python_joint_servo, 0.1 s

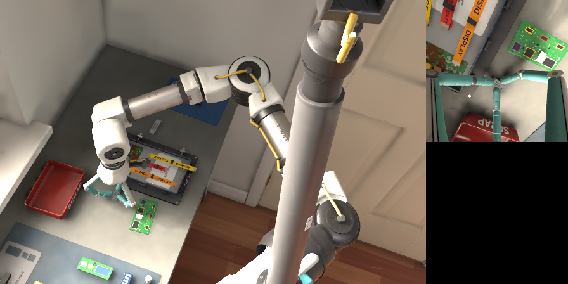R joints 111 17 -109 89 -80 74 126, 547 45 764, 0 0 -100, -54 84 0, 15, tips 0 -13 167, 13 6 168, -13 7 168. Torso joints 206. Camera -29 344 2037, 37 -42 -83, -62 -77 11
arm.servo_j([1.937, 0.302, -1.903, 1.554, -1.398, 1.295, 2.197])
arm.gripper.move(0.015)
arm.move_thumb(0.000, -0.013, 0.167)
arm.move_index(0.013, 0.006, 0.168)
arm.move_middle(-0.013, 0.007, 0.168)
torso.move(0.206)

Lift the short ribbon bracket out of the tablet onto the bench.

arm.gripper.move(0.021)
arm.move_thumb(0.000, -0.017, 0.167)
arm.move_index(0.015, 0.009, 0.168)
arm.move_middle(-0.016, 0.009, 0.168)
